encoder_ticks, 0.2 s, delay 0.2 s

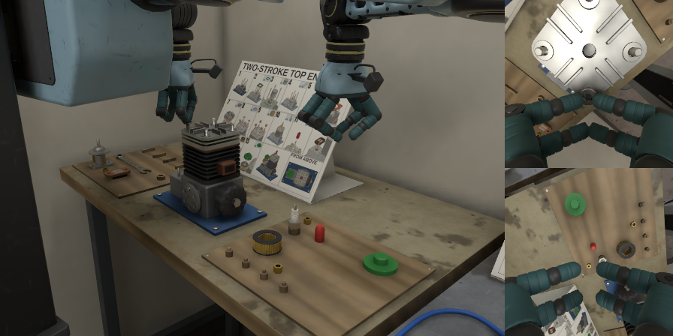R joints 81 68 -90 127 -98 85 89, 382 -234 195, 0 1 -100, -87 50 0, 14, tips 19 -15 109, 19 15 109, -19 15 109, -19 -15 109. L joints 93 40 -105 129 -97 79 -59, 334 99 179, -1 1 -100, -84 -54 0, 8, tips 19 11 109, 19 -13 109, -19 -6 108, -19 7 108. Torso joints 842. Base. Camera -278 -561 412, 74 57 -34, 61 -79 0
2969,2822,1027,3488,936,3015,3061,14,19,-15,109,19,15,109,-19,15,109,-19,-15,109,3101,2508,849,3510,945,2945,1381,8,19,11,109,19,-13,109,-19,-6,108,-19,7,108,842,0,0,2048

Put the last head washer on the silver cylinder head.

2969,2822,1027,3488,936,3015,3061,14,19,-15,109,19,15,109,-19,15,109,-19,-15,109,3087,2504,838,3504,926,2935,1383,0,19,8,107,19,-7,106,-19,-5,106,-19,5,106,842,0,0,2048
